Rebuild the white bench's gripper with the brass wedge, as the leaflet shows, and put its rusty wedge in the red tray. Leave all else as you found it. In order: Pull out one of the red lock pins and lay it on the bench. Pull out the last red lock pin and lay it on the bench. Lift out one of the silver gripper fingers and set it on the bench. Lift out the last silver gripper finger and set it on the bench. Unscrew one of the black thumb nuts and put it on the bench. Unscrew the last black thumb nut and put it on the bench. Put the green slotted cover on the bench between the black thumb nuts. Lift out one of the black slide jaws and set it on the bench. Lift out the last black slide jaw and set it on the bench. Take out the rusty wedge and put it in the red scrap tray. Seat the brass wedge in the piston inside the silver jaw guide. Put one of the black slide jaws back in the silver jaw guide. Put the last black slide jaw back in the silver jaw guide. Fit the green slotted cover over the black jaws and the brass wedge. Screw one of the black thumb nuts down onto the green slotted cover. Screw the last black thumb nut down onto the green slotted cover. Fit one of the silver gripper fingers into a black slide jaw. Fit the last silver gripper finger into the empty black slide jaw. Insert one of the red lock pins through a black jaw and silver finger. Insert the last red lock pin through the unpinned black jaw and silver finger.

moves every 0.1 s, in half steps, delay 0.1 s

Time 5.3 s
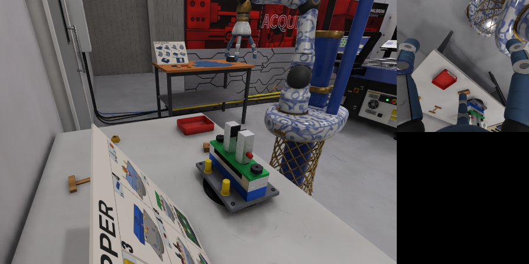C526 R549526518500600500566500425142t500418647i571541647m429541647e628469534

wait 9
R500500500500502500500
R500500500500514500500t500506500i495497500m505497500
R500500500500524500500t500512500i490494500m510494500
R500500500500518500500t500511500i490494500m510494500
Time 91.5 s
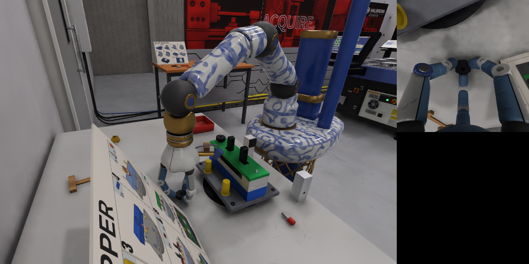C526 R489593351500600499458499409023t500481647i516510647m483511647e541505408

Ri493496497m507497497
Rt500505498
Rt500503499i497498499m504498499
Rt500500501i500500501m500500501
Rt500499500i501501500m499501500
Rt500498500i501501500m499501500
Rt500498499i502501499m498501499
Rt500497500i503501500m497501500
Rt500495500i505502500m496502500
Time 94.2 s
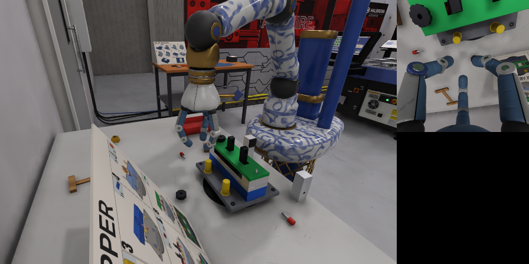C526 R502561366499600499469499405036t500474647i522513647m477514647e555482423

R570488582503480498500
R559506566503484498500
R537522541502490499500
R518524520
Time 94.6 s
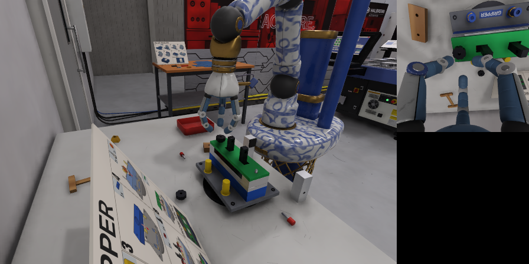C526 R515559381499600499481499402036t500474647i522513647m477514647e567471437

hold
hold
hold
hold
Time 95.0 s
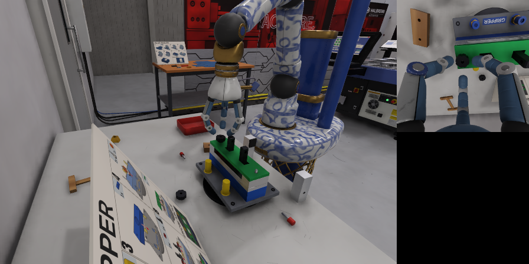C526 R516562382499600500482500402036t500474647i522513647m477514647e568470439

R498506501
R497512499
R499518498
R500522500
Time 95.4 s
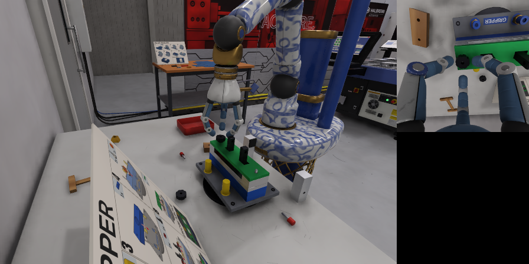C526 R516564382500600500482500402036t500474647i522513647m477514647e567471438

R500522500
R500518500
R500510500
hold
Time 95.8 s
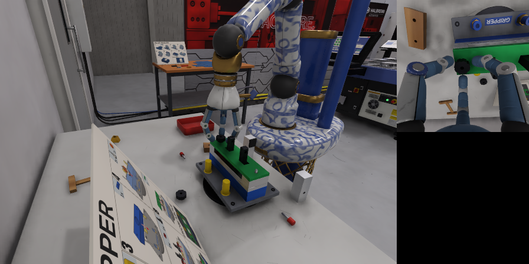C526 R516568382500600500482500402036t500474647i522513647m477514647e566471437

R500500500
Rt500506500i495497500m505497500
hold
Rt500506500i495497500m505497500
Rt500501499i495497499m505497499
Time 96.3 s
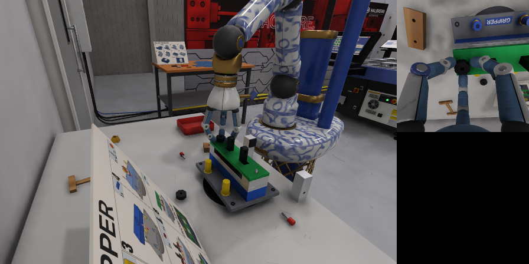C526 R516568382499600500482500402027t500478647i519511647m481511647e566471437

Ri495497499m505497499
Ri495497499m501499499
Rt500509497i492495496m509495496
Rt500516494i484491491m517490491
Ri484491490m518489490
Ri484491490
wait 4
R500498500
hold
hold
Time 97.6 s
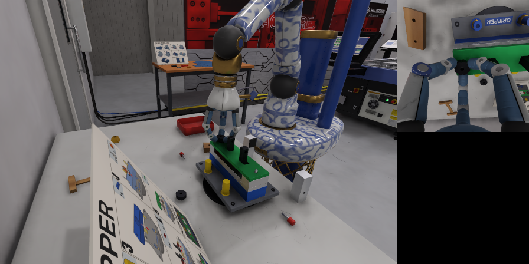C526 R516568382499600500482500402021t500480647i515509646m484510647e566471437

R500498500500454500500
R500498500502408499500
R500498500502388499500t500515493i484489490m518490489
R500498500499386498500t500517492i482487488m521488487
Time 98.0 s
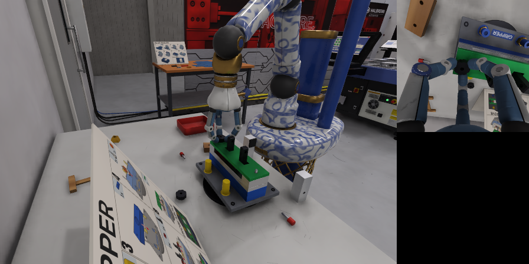C526 R516568382500600501524501403021t500480647i514509646m484509646e565471437

R500498500499386498500t500519491i480486487m522487486
R499498498500394500500t500520490i478486485m523487485
R499498498500434500500
R499498498500474500500
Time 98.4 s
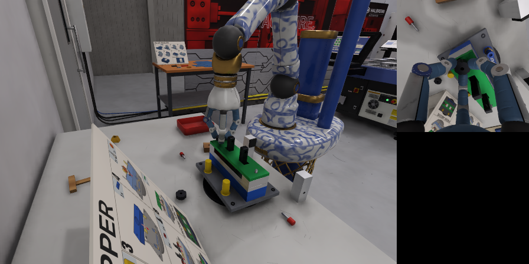C526 R516568382500600500585500447020t500481646i515509646m485509646e563472439

hold
hold
Rt500515493i483489490m517489490
Rt500505498i494496497m506496497
Rt500499500i501500500m499500500
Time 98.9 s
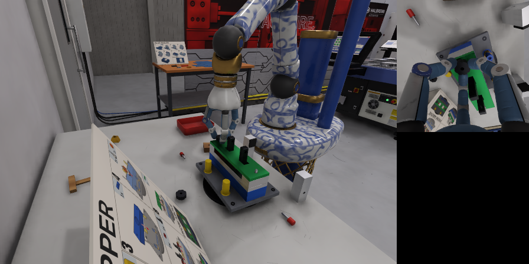C526 R516568382500600500587500452021t500480646i515509646m485510646e563472439

Rt500499500i501500500m499501500
Rt500498500i501501500m499501500
Rt500498500m498501500
Rt500497500i501501499m498501500
Rt500499500
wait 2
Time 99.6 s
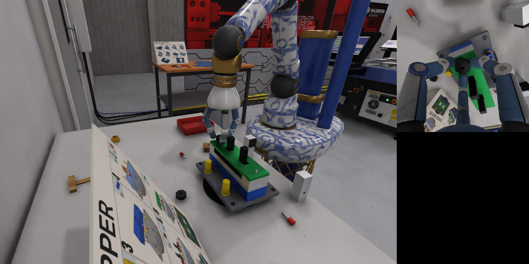C526 R516568382500600500587500451029t500476647i519511646m481512646e563472439

R499498503497502499500i502501500m499500500
R499498503491506496500m498500500
R499498503484512493500
R498498504481516490500
R498500504482524489500
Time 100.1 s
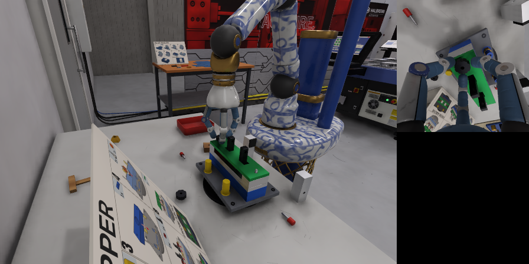C526 R516567382502600494585495447031t500477647i520512646m480512646e563471441

R498500501490554487500t500499500
R500500500501588486500
R500500500506606483500
R500498500507608484500
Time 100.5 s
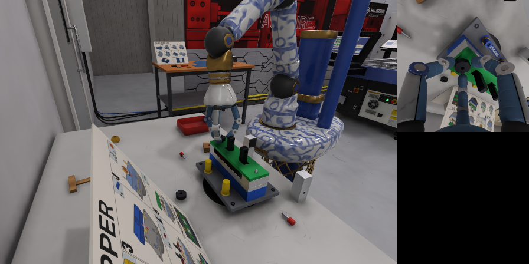C526 R516567382507599485558484420032t500476647i521512646m480512646e564470443

R500498500507608484500
R501500502507610484500
R501500502506610483500
R500500500506610483500
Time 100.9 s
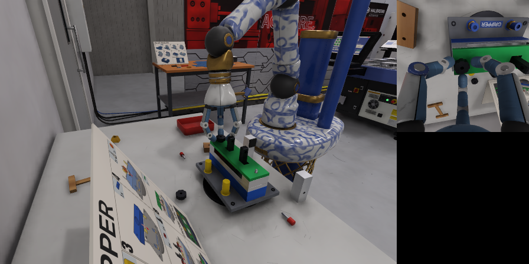C526 R516567382507599485471487405032t500476647i521512646m480512646e565470442

R500500500509610483500
R499500498509610483500i500501501
R499500498507610484500i501501501
R500500500507608484500
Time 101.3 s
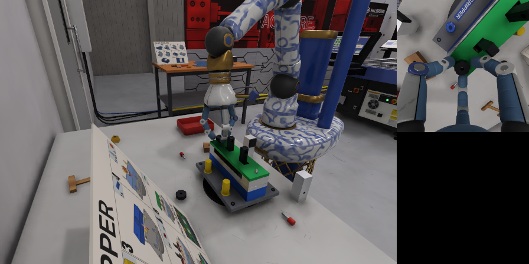C526 R516567382507599485411499455032t500476647i521512647m480512646e567470440

R501500502507608484500
R500498500506610483500
R500498500506610483500
R500500500507610484500
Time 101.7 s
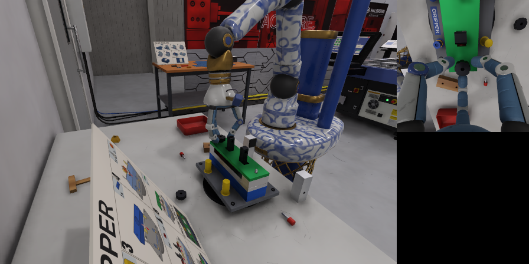C526 R516567382507599485406512533032t500476647i521512647m479512646e568470438

R500500500507610484500
R500500500507610484500e513502486
R498500501507608484500
R500500500507608484500
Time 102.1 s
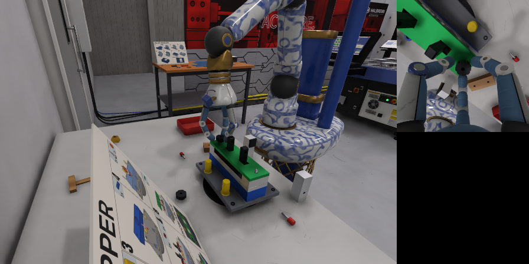C526 R516567382507599485452517586032t500476647i521512647m479512646e570471437

R501498502509610483500
R500498500509610483500t500503500i497498500m502499500
R500500500507608484500t500505500i495497500m504498500
R500500500505602485500t500505500m504498500
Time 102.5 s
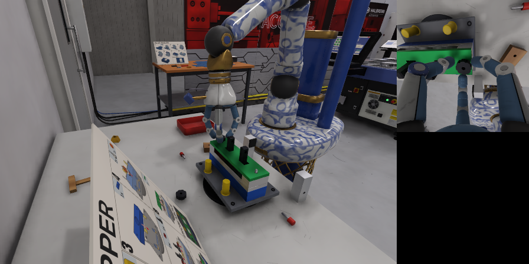C526 R516567382507599485539511592030t500477647i520512647m480511646e572471434

R500500500504566491500t500505500i495497500m504498500
R502500499502524496500i499500499m501500500
Rt500503498i494498497m504497498
Rt500505497i490496495m507495496
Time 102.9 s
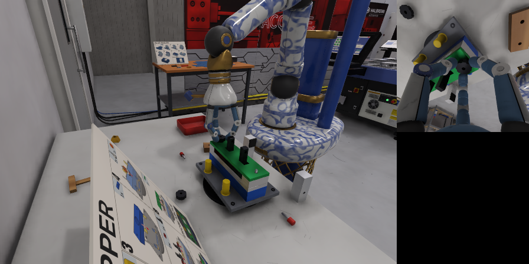C526 R516567382507599485571506570024t500481647i519510647m483511647e573471433

R500500500498492501500
R500500500497456506500m506496497
R500498500495416512500t500504498i492498497m505497498
R500498500493394516500i494497498
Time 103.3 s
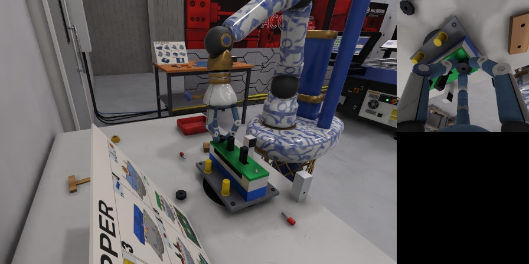C526 R516567382507599485562508578023t500481646i517510647m483509646e572471433

R500498500491390517500i493496497
R500500500491390517500i493493497m507499498
R500500500493390516500t500504499i493493496m508499497
R500500500493390516500m509500497
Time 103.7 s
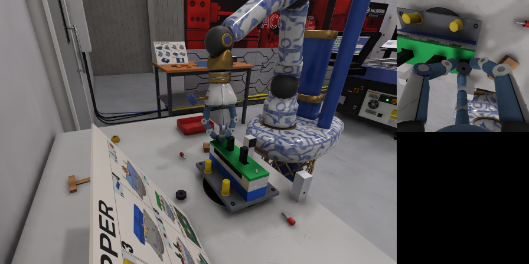C526 R516567382507599485487516598022t500482646i516511647m482508646e570471436

R500500500493390516500i493493496
R497500499491390517500i493493496m508501497
R497500499491392517500i493493496
R497500499491392517500
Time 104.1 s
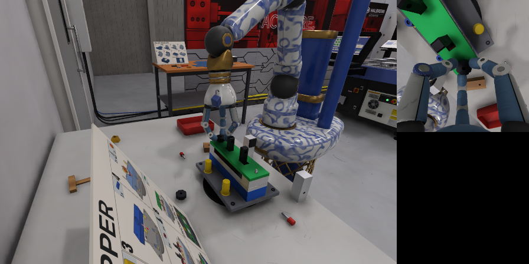C526 R516567382507599485414514549022t500482646i517510647m483508646e568470438

R499502498491390517500
R498502497492390518500m508502498
R498500497492390518500
R498500497493390516500
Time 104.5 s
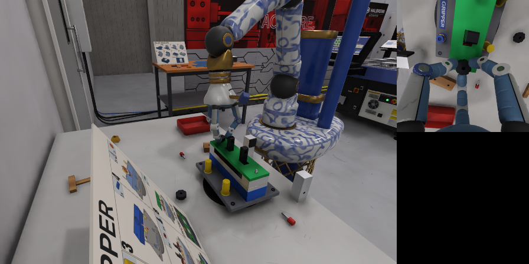C526 R516567383507599485402504481022t500482646i517510647m483508645e567470440

R498502497493390516500
R498502497493390516500
R501502497491390517500
R501502497491390517500
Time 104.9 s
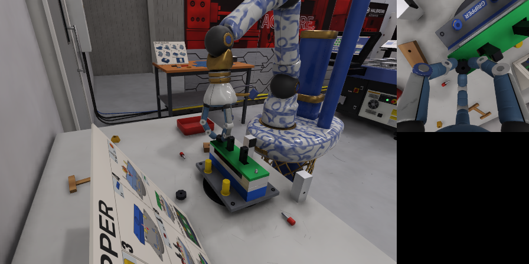C526 R516567383507599485446491416022t500481646i517509646m483509646e566470441

R501502497493390516500
R500502496493390516500
R501504497493390516500
R501504497491390517500
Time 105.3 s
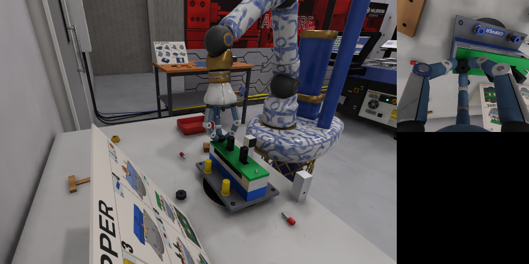C526 R516567383507599485523484404022t500481647i517508646m484511646e564470443

R501504497491392517500i493496497m506497498
R501504497491390517500
R501504497493390516500t500506497m502496499e496500500
R499504498493390516500
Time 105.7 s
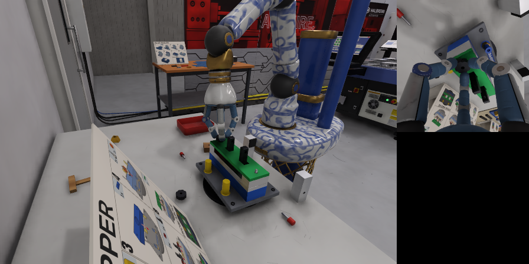C526 R516567383507599485586487451021t500481647i516509646m486511645e563470445

R501504497491390517500
R501504497491390517500
R500504496493398516500t500505498i496496498m502497499
R500502496496436509500t500502500i499499500m501499500
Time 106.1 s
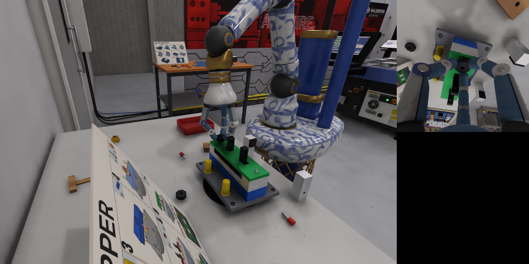C526 R516567383507599485592499538021t500481646i516510646m485510645e561470446

R501502497499484503500t500499500i501500500m500501500
R499504498501542495500t500498500i501499500m499501500
R499504498505586488500t500498500i502500500m498501500
R499502498507606484500t500497500m497501500
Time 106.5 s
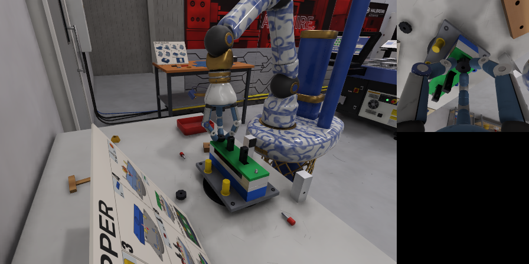C526 R516567382507599485590500544024t500479647i518511646m485512646e561470446

R500500500509610483500i501501500
R500498500507608484500
R500500500507608484500i500500499
R500500500507608484500
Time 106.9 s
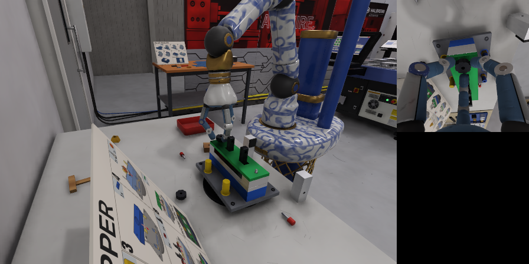C526 R516567382507599485594489468029t500477647i519512647m482513646e563470444

R500500500509608483500i501500500m498500501
R500500500509608483500
R500500500506610483500
R500500500507608484500
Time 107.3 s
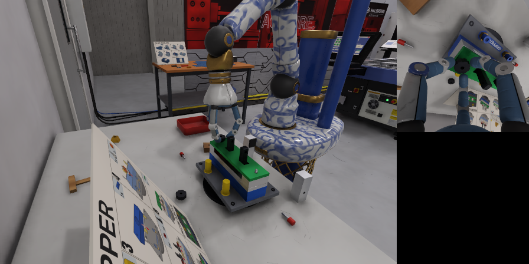C526 R516567382507599485541484410030t500477647i520511646m481513646e564470443

R500500500507608484500m499500500
R500500500507608484500
R501500502506608483500
R501498502506608483500
